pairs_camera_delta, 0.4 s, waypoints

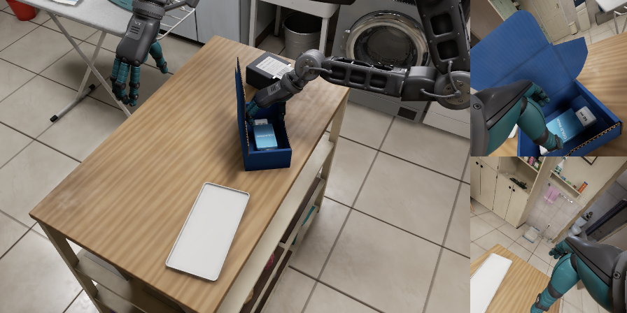R -186 -154 902, 1 65 76, -49 66 -56, 96, tips 15 -12 123, 21 106 124, 4 106 125, -13 107 122. L 93 -119 1271, 0 65 76, 100 -8 6, 75, tips 15 -2 124, 21 -92 125, 4 -92 125, -12 -91 122. Base. Camera 1837, -1 -65 -76

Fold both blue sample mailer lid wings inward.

R: position x=+0 y=+0 z=+0 | L: position x=+14 y=+5 z=-3 rotation rx=+0.0 ry=+0.1 rz=-0.1 grip=-23 thumb thumb_x=+0 thumb_y=-12 thumb_z=+0 index index_x=+0 index_y=+13 index_z=+0 middle middle_x=+0 middle_y=+12 middle_z=+0 ring ring_x=+0 ring_y=+12 ring_z=+0
